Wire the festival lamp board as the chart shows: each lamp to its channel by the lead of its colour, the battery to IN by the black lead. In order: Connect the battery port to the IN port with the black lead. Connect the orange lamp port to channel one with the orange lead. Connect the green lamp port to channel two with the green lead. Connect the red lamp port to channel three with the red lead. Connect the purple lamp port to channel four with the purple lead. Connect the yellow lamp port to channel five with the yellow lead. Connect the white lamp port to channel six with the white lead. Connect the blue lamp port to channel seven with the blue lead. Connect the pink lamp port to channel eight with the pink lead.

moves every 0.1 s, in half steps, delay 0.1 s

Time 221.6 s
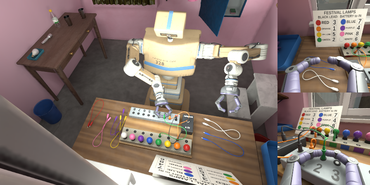C553 R515745376510509401401499490004t500489629i500510630e467690445 L594702356478555419403500526017t500517630i500484630e655673439

hold
R497498503
R497502503
R497506503
hold
hold
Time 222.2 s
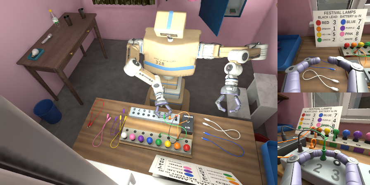C553 R515745376510508401401499490004t500489629i500510630e467690445 L595702356478554419403500526017t500517630i500484630e655673439

hold
R499498502500500500500
hold
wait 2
R499496504
hold
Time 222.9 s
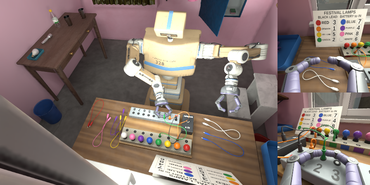C553 R515745376510508401400499490004t500489629i500510630e467691445 L594702356478555419403500526017t500517630i500484630e655673439

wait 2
Rt500513492i500480486
Rt500504498i500493497
Rt500499500i500501500
Rt500496500i500503500
Rt500495500i500505500
Rt500494500i500505500
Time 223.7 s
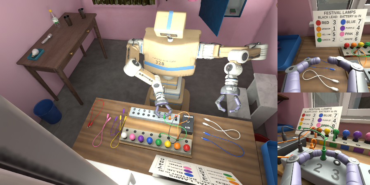C553 R515745377510508401401499490008t500487630i500512631e467691445 L594702356478554419403500526017t500517630i500484630e655673439

Rt500497500i500505500
Ri500502500
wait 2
Rt500500501
R498500506504500501500
R497502512512500501500
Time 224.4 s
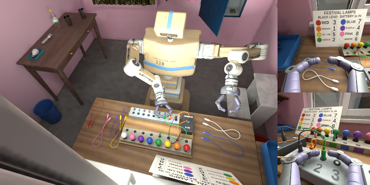C553 R515745376510509401401499490018t500482630i500517630e466691445 L595702356478555419403500526017t500517630i500484630e655673439

R496498524526500503500
R496488536536500504500
R497478543542500505500e457558499
R494474546545500504500e506490502
R493466548547500504500e522418504
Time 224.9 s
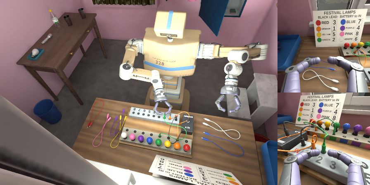C553 R514744384510536407401499489018t500482630i500517630e456698445 L594702356478555419403500526017t500517630i500484630e655673439

R491448549548504507500e514382518
R490426545546504506500e506376531
R487404532532504504500e500370546
R479402517516506502500e496384555
R468408504496510499500e492406554
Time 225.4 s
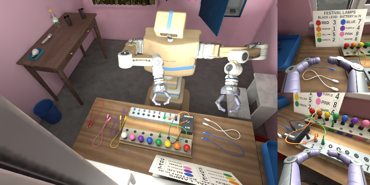C553 R512731393507564423401499490018t500482630i500517630e457673451 L594702356478555419403500526017t500517630i500484630e655673439

R461428498486512498500e492432545
R462454496482512497500e497452534
R472476497484508498500e500472523
R484490500
hold
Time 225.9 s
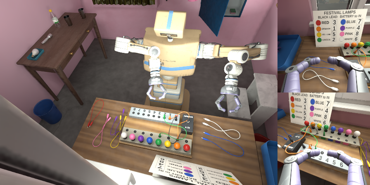C553 R503715393501555417400500499018t500482630i500517630e455656462 L595702356478555419403500526017t500517630i500484630e655673439

hold
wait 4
R499500502
hold
hold
hold
